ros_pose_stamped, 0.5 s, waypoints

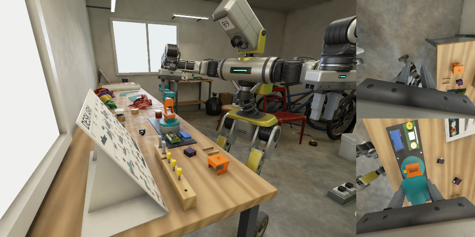R 415 -211 203, 9 -2 -100, 95 -30 10, 53. L 329 391 213, -1 0 -100, 79 -61 -1, 26. Base. Camera 916 471 352, -60 -73 -32, -77 64 -1
right_pose: {position: {x: 0.4150, y: -0.2111, z: 0.2029}, orientation: {x: 0.807, y: 0.589, z: 0.031, w: 0.037}}
right_gripper: {position: 0.0526}
left_pose: {position: {x: 0.3291, y: 0.3907, z: 0.2128}, orientation: {x: -0.899, y: -0.439, z: 0.005, w: 0.001}}
left_gripper: {position: 0.0264}
base: {forward: 0.0000, left: 0.0000, turn_left: 0.000}

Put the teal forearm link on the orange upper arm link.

right_pose: {position: {x: 0.4192, y: -0.2121, z: 0.1990}, orientation: {x: 0.807, y: 0.589, z: 0.018, w: 0.021}}
right_gripper: {position: 0.0426}
left_pose: {position: {x: 0.3291, y: 0.3904, z: 0.2129}, orientation: {x: -0.899, y: -0.439, z: 0.005, w: 0.001}}
base: {forward: 0.0006, left: 0.0000, turn_left: 0.000}
